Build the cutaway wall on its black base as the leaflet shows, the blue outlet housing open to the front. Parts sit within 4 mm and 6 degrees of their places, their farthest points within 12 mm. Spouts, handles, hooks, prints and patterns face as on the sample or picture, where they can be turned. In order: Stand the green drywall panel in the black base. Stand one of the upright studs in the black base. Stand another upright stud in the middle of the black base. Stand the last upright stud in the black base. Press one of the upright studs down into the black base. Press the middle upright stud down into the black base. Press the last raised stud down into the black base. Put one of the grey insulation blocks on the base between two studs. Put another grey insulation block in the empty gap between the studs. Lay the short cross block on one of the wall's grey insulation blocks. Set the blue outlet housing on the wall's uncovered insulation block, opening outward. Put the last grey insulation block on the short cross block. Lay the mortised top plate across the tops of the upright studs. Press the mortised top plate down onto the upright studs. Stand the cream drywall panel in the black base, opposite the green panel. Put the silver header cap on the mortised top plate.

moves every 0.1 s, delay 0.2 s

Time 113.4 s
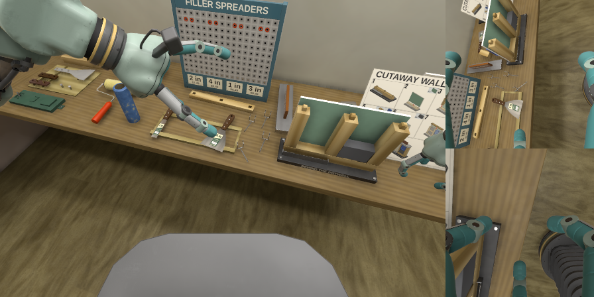C552 R644636333517599499445509417074t500455646i539522647m461522646e641562263 L490567331572566521520510402142t500582647i571459647m429459647e391565309 E500551

B480442522
B481444521
R496498502500500500500 B483450519
B486458516
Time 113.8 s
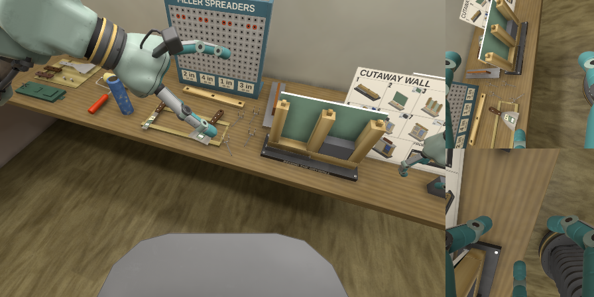C552 R643637333516599500445509417074t500455646i539522647m461522646e636562265 L490567332571567522520511403142t500582647i571459647m429459647e386565312 E500552

B489468513
B493480508
B496491504
B495491503
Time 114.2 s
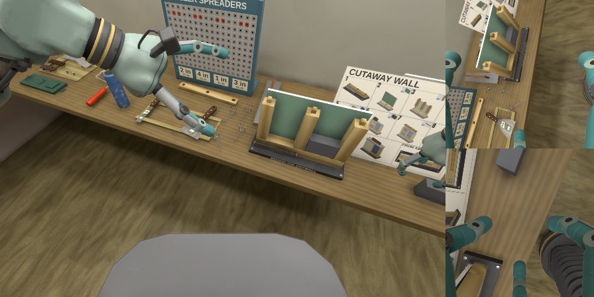C551 R642637334516599500445509417074t500455646i539522647m461522646e637562266 L489567332571567522520510403142t500582647i571459647m429459647e386566310 E500552

B490481508
B484468514
B478457518
B474448520
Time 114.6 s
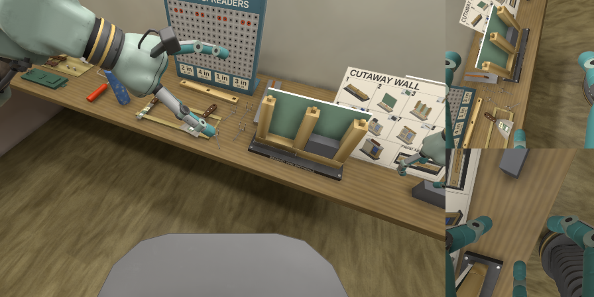C552 R644635333517599499445509417074t500455646i539522647m461522646e642562263 L490567332572566521520509402142t500582647i571459647m429459647e392566309 E500551

B472444522
B472444522
B474448521
B478454519
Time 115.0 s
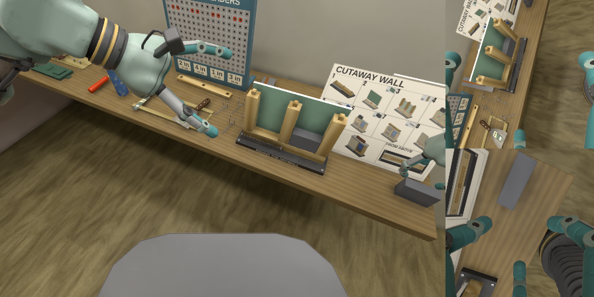C551 R643637333516599500444509417074t500455646i539522647m461522646e636562265 L490567332571567522519511402142t500582647i571459647m429459647e387565313 E500552

B482464515
B488475510
B494488505
hold
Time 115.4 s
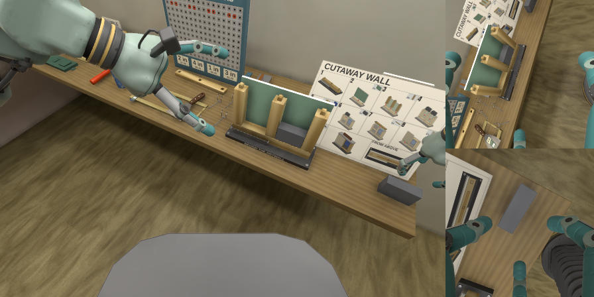C551 R642637334516599500445509417074t500455646i539522647m461522646e637562266 L489567333571567521520510403142t500582647i571459647m429459647e386566310 E500552

hold
hold
hold
hold
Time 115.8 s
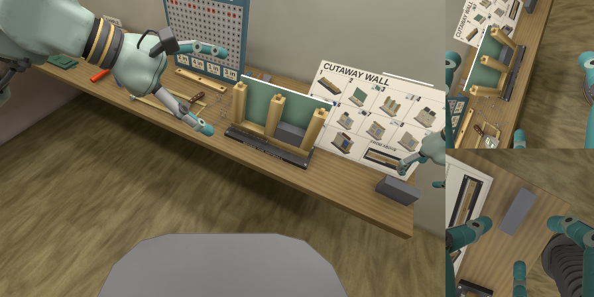C552 R642636334516599500445509417074t500455646i539522647m461522646e640562265 L489567332571567521520510403142t500582647i571459647m429459647e389566308 E500552

hold
hold
hold
hold
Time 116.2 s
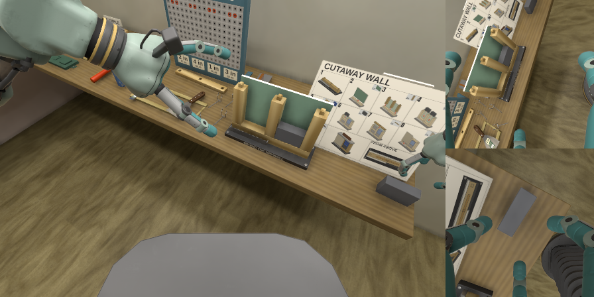C552 R643637333516599500445509417074t500455646i539522647m461522646e639562265 L490567332571567521520510402142t500582647i571459647m429459647e389565309 E500552

hold
hold
hold
hold
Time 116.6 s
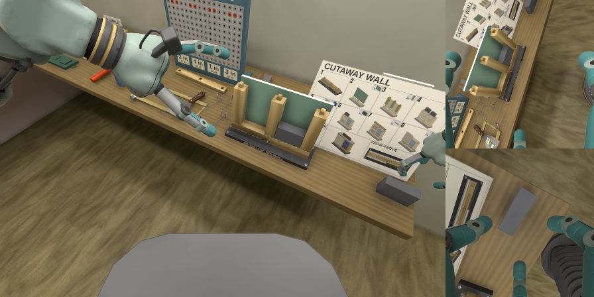C552 R643637333516599500445509417074t500455646i539522647m461522646e640562265 L490567332571567521520510402142t500582647i571459647m429459647e390565309 E500551

R500499499499497496500
R501500499497493492500
R502502499496489488500
R503503499495487485500
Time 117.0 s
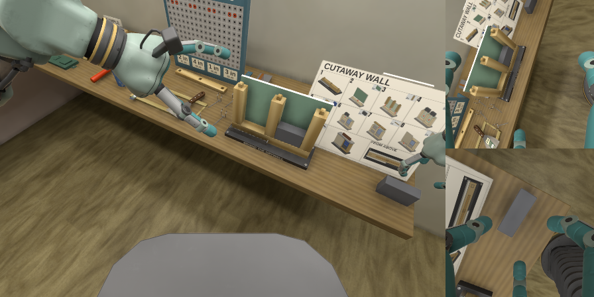C552 R643637333518598499446509416074t500455646i539522647m461522646e639562265 L490567332571567521520510402142t500582647i571459647m429459647e389565309 E500552

R505505499494486483500
R505507500494486482500
R503512499
R500517499499496495500
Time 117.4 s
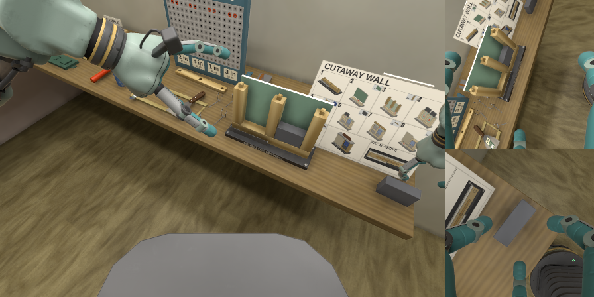C552 R645638333533594497459512409074t500455646i539522647m461522646e639563267 L490567332571567521520510402142t500582647i571459647m429459647e390565309 E500551

R497517498502504505500
R495514498505510512500
R494509498506513515500
R494506498506514516500
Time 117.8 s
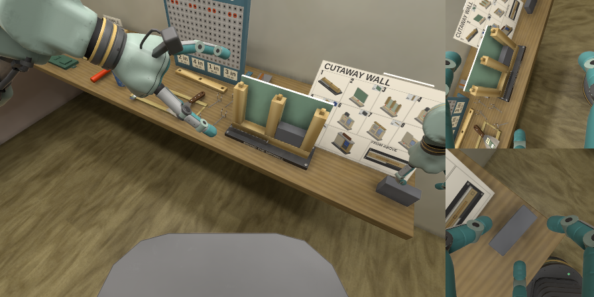C552 R645643333537593497463512408074t500455646i539522647m461522646e638566269 L490567332571567521520510402142t500582647i571459647m429459647e390565309 E500552

R494503499505512514500
R495502499504510512500
R496501499503507508500
hold
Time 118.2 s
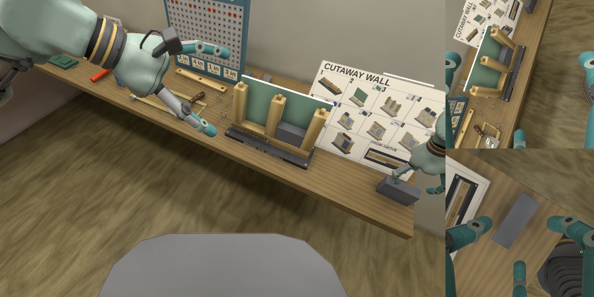C552 R643646333522598499449510415074t500455646i539522647m461522646e638566267 L490567332571567521520510402142t500582647i571459647m429459647e390565309 E500552

hold
hold
hold
R500509499t500502500i497498500m503499500
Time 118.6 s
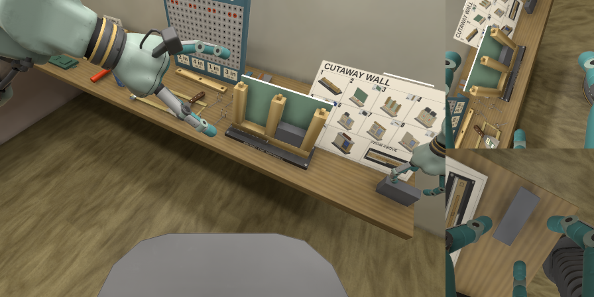C552 R643647333516599500444509417074t500455646i539522647m461522646e639566266 L490567332571567521520510402142t500582647i571459647m429459647e390565309 E500552

R501519500500501500500t500506499i493496499m507496499
R503528500t500502500i498499500m502499500
R503529500i501501500m499500500
R504526499
R503522499i502501500
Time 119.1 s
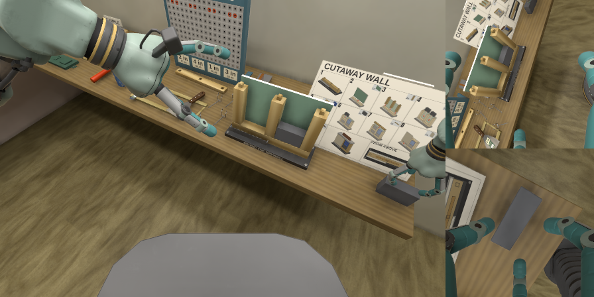C552 R643651334516599500444509418065t500458646i535520646m465520646e638568268 L490567332571567521520510402142t500582647i571459647m429459647e390565309 E500552

R502518499
R502515499
R501511499
hold
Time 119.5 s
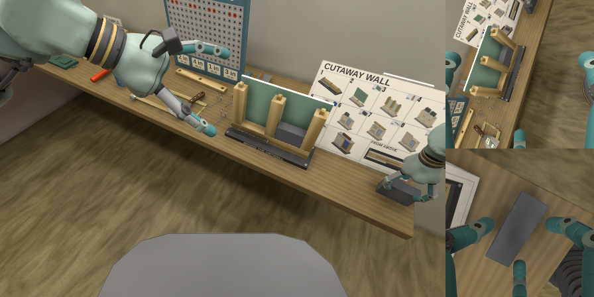C552 R644659334516599499444509418070t500457646i537522646m463521646e637571269 L490567332571567521520510402142t500582647i571459647m429459647e390565309 E500551

R499501499
Rt500504500i496498500m503498500
Rt500512500i490494500m510494500
Ri490494500
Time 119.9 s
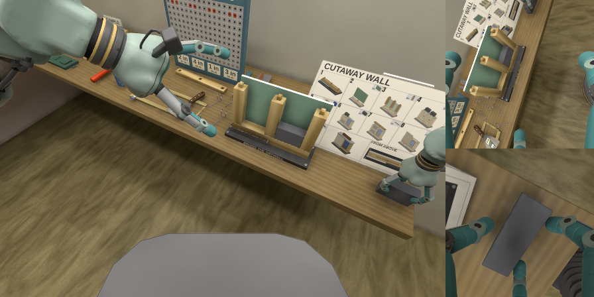C552 R645663334516599499444509418070t500457646i538522646m463521646e636573270 L490567332571567521520510402142t500582647i571459647m429459647e390565309 E500552

Rt500511500i490494500m510495500
Rt500501499i498499499m502499499
Rt500505498i495496498m504497498
Rt500508497i491494496m508494497
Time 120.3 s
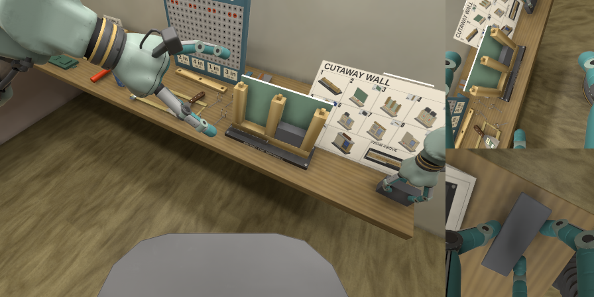C552 R645663334516599500444509418051t500466647i529517647m471517647e636573270 L490567332571567521520510402142t500582647i571459647m429459647e390565309 E500552

Ri492494497
Rt500510497i492494497m509494497
Ri494494498
hold
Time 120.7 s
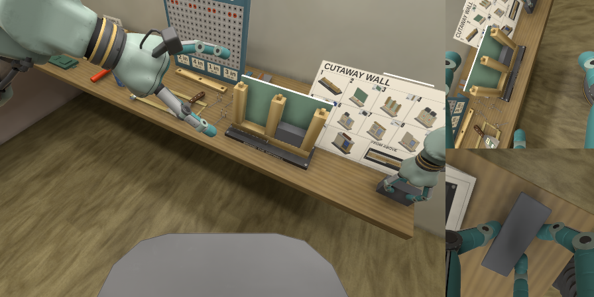C552 R645663334516599500444509418044t500467646i523516645m476516645e636573270 L490567332571567521520510402142t500582647i571459647m429459647e390565309 E500552

hold
R499490499
R498481499
R493471500
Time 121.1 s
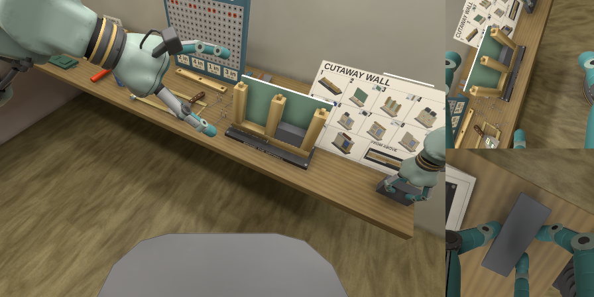C552 R645663334516599500444509418042t500467646i522516645m479516644e636573270 L490567332571567521520510402142t500582647i571459647m429459647e390565309 E500552

R484466502500499501500
R467467505500496501500
R450472508499493501500m503494499e497490510
R436479510498490501500
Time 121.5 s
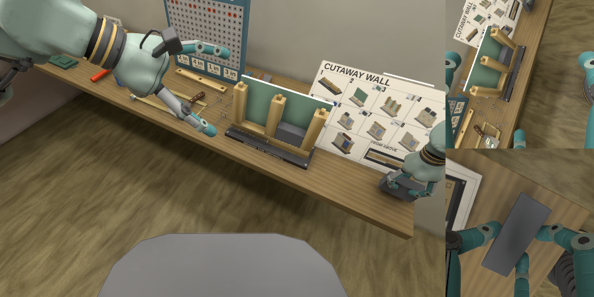C552 R642655334516599500444509418041t500467646i522516645m479516644e637570269 L490567332571567521520510402142t500582647i571459647m429459647e390565309 E500551

R428485511498489501500
R426489511498488501500
R424491512498488501500
R425492511499488501500
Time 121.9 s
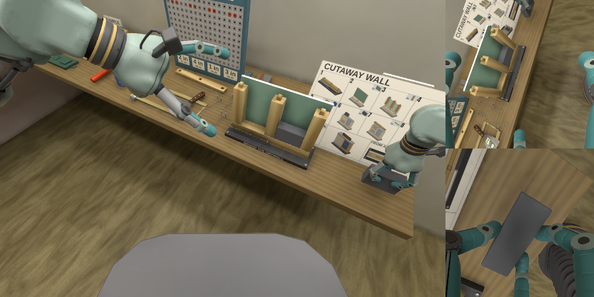C552 R624649338515599500453507412041t500467646i521516645m479516645e636568272 L490567332571567521520510402142t500582647i571459647m429459647e390565309 E500552

R424492512499488501500
R425492511500488501500
R424492512500488501500
R425492514501489500500e465500545
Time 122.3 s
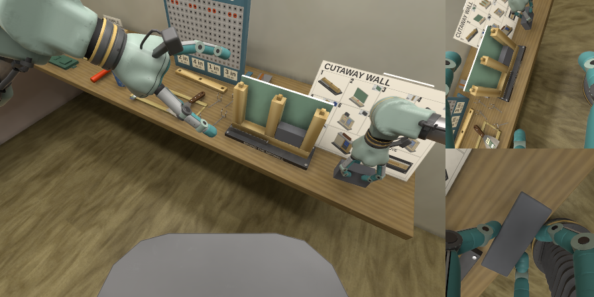C552 R601647342514599501464506407041t500467646i521516645m479516645e631569282 L490567332571567521520510402142t500582647i571459647m429459647e390565309 E500551

R426492517501490500500e460499547
R427492522502493500500e454500548
R429491526502495500500
R431491531503498500500
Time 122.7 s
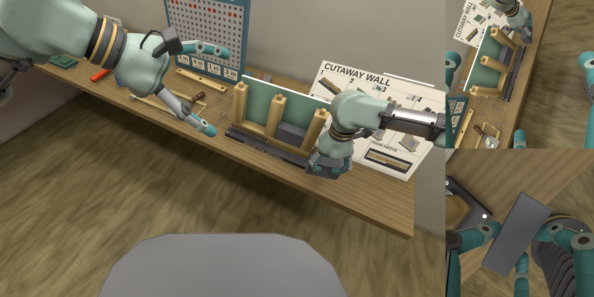C552 R578645347514599503475506403041t500467646i521516645m479516645e621569295 L490567332571567521520510402142t500582647i571459647m429459647e390565309 E500552

R433490534504500501500
R434490536504502501500
R435489537505504501500
R436489538507505500500
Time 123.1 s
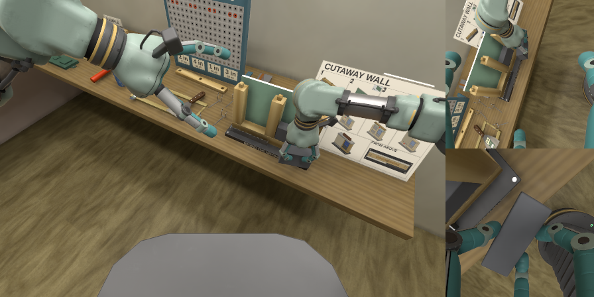C552 R557643356513599506478509403041t500467646i521516645m479516645e606570309 L490567332571567521520510402142t500582647i571459647m429459647e390565309 E500551

R437489540509507499500
R441489543512510497500
R447491544514513495500
R457493542515514493500
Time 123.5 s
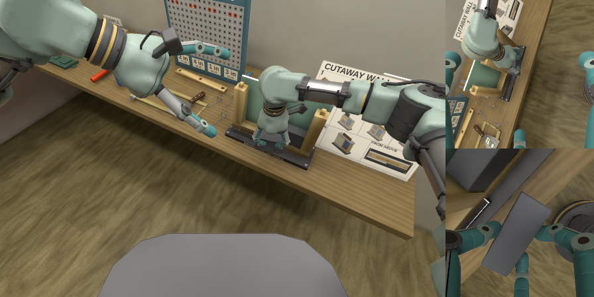C552 R538640369514598512472515405041t500467646i521516645m479516645e588569319 L490567332571567521520510402142t500582647i571459647m429459647e390565309 E500552

R468496538515515492500
R479499530513513492500
R487500521511511493500
R494502513508507495500
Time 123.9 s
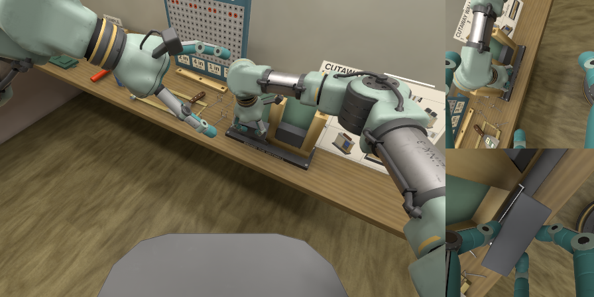C552 R525638383524594523460531414041t500467646i521516645m479516645e567569325 L490567332571567521520510402142t500582647i571459647m429459647e391565309 E500552

R498503507
R500504503
R501504500
hold
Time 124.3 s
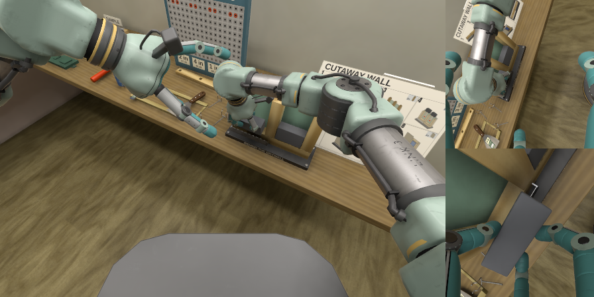C552 R522639388531591528456540420041t500467646i521516645m479516645e557570326 L490567332571567521520510402142t500582647i571459647m429459647e391565309 E500552

hold
hold
hold
hold
hold
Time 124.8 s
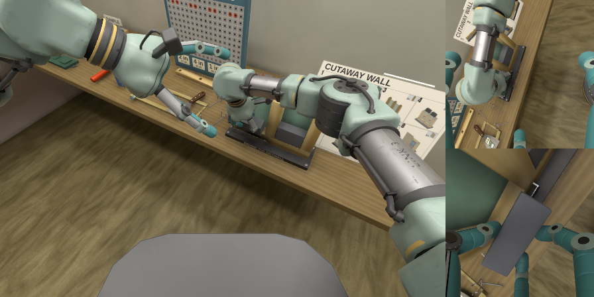C552 R522640388531591529456540420041t500467646i521516645m479516645e556571326 L490567332571567521520510402142t500582647i571459647m429459647e390565309 E500552

R502499498
R503499498
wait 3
R503498502496507503500
R505497505493512505500
R506497507492512505500
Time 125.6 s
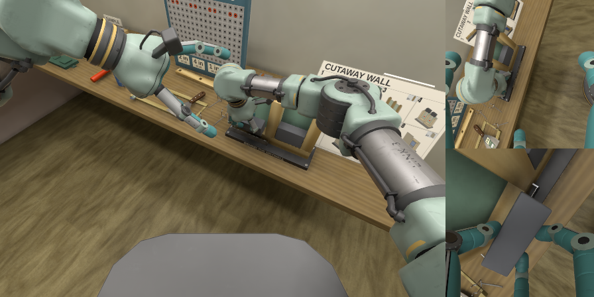C552 R523641388531591529456540420041t500467646i521516645m479516645e557571326 L490567332571567521520510402142t500582647i571459647m429459647e390565309 E500552

R506498507
R504499505
R501499504
R500499502
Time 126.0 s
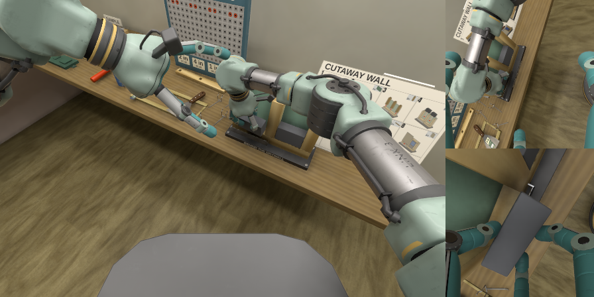C552 R524640390530594519445533423041t500467646i521516645m479516645e552571326 L490567332571567521520510402142t500582647i571459647m429459647e390565309 E500552

hold
R502499500501498500500
R504499501501495500500
R506499502501493500500
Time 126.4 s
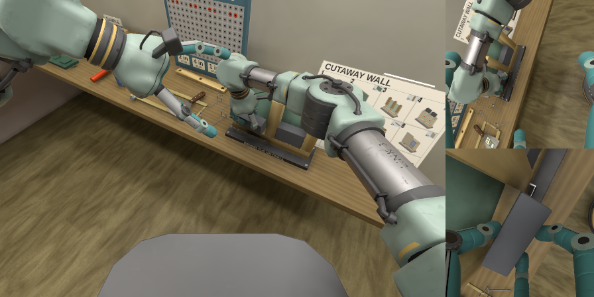C552 R524641392529594518445532423041t500467646i521516645m479516645e549571326 L490567332571567521520510402142t500582647i571459647m429459647e390565309 E500552

R507500504500493500500
R508501504500494500500
R507501504500495500500
R506501503
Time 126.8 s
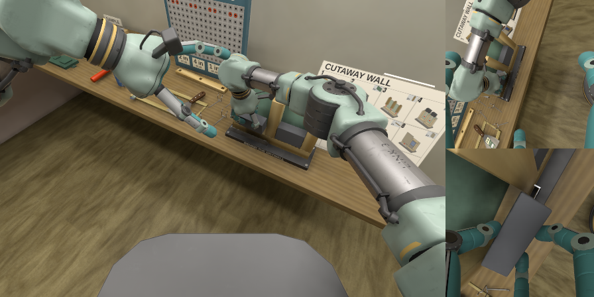C552 R525641393529594520449533420041t500467646i521516645m479516645e551572326 L490567332571567521520510402142t500582647i571459647m429459647e390565309 E500552

hold
hold
hold
hold
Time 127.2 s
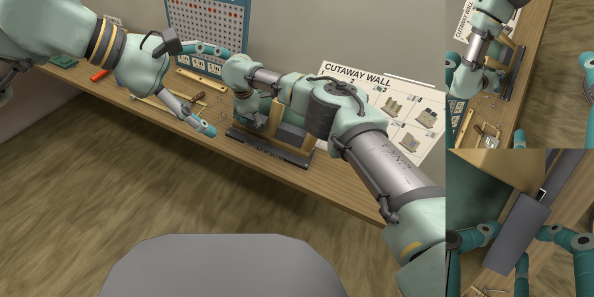C552 R527642395528594521453532418041t500467646i521516645m479516645e552572326 L490567332571567521520510402142t500582647i571459647m429459647e390565309 E500552

R503501501500499501500
R505504505
R506507508
R507509509
R506509507
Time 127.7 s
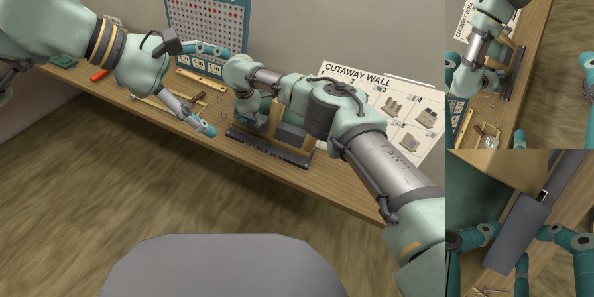C552 R527642395527594521453532418041t500467646i521516645m479516645e551573326 L490567332571567521520510402142t500582647i571459647m429459647e390565309 E500552

R505509504
R503508501
R502507498
hold
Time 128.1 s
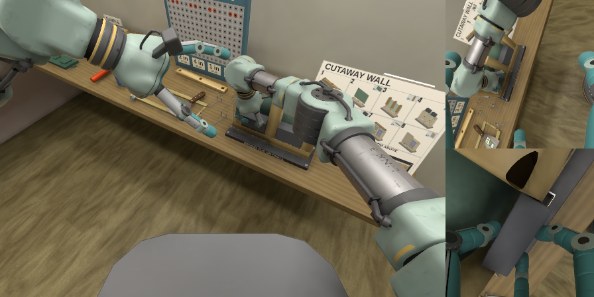C552 R529646399527594521453532418041t500467646i521516645m479516645e546575325 L490567332571567521520510402142t500582647i571459647m429459647e390565309 E500552

Rt500510498
Rt500506498i500496499m500496499
Rt500500499i507500501m493500501
Rt500496500i511503502m489503502
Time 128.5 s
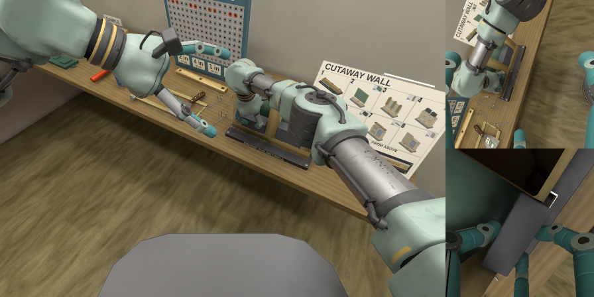C552 R529648399527594521453532418041t500467646i521516645m479516645e544576324 L490567332571567521520510402142t500582647i571459647m429459647e390565309 E500552

Rt500495501i512503502m488503502
R502498497i510503501m490503501
Rt500497500i504502500m496501500
Rt500498500i501501500m499501500
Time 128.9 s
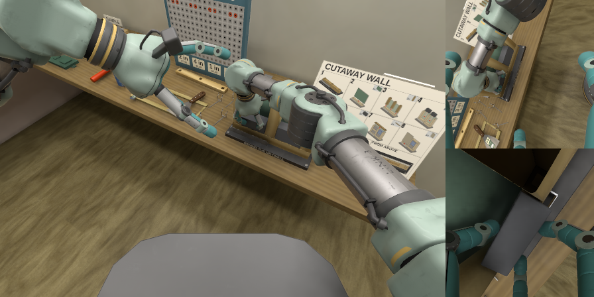C552 R529648399527594521453532418055t500463646i530518646m470518646e544576324 L490567332571567521520510402142t500582647i571459647m429459647e390565309 E500552

Rt500498500i499500500m501500500
hold
R502497497499500501500
R502495497
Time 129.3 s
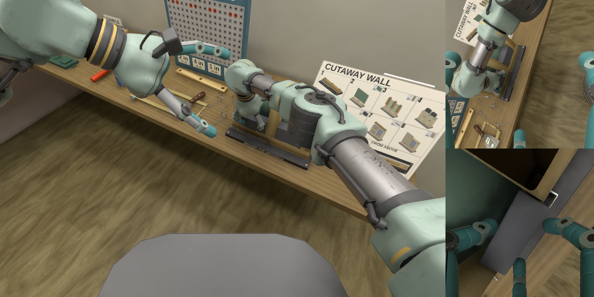C552 R529648399527594521453532418062t500461647i534520646m466519647e544576324 L490567332571567521520510402142t500582647i571459647m429459647e391565309 E500552

R502493497
R503491497
R503490497
R503490497t500499499
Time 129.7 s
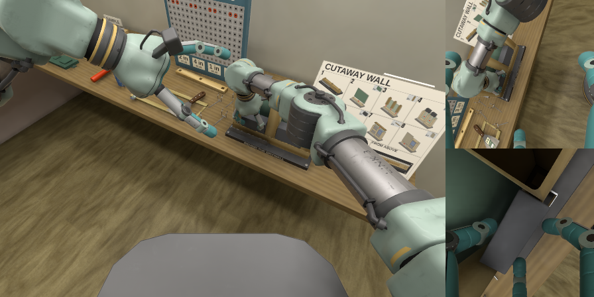C552 R529648399526594521454531417061t500461647i534519646m466519647e543576324 L490567332571567521520510402142t500582647i571459647m429459647e391565309 E500552

R503489497t500496499i502501500m498501500
R502485495
R501480494t500495500
R501482494m499501500
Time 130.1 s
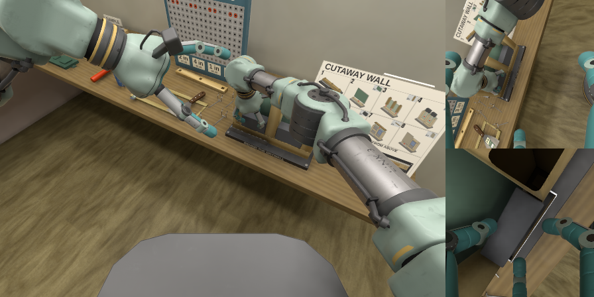C552 R529646399526594521453531417062t500461646i534519646m466519647e545575325 L490567332571567521520510402142t500582647i571459647m429459647e391565309 E500551

Rt500499500
R501494496500500500500t500501500
Rt500502500
hold
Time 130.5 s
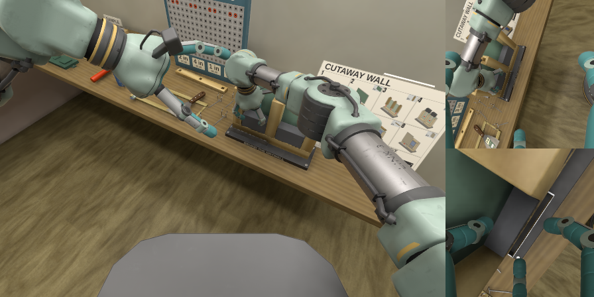C552 R528641398526594521453531417067t500456646i535520646m465520647e548572325 L490567332571567521520510402142t500582647i571459647m429459647e390565309 E500551

hold
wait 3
R501498496
hold
hold
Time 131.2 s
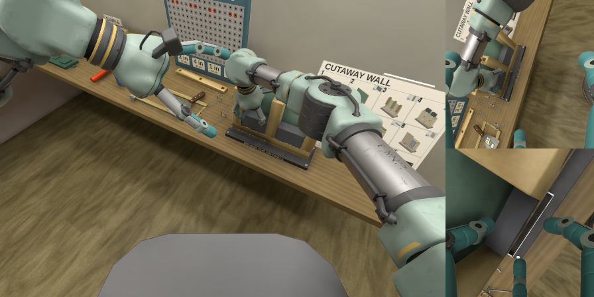C552 R528640398526594521453531417066t500458646i535520646m465520647e549572325 L490567332571567521520510402142t500582647i571459647m429459647e390565309 E500552

hold
hold
R496488488
R492476480t500496500i504503500m496502500e517486503
R494460476502499498500t500495500i505503500m495503500e528474503
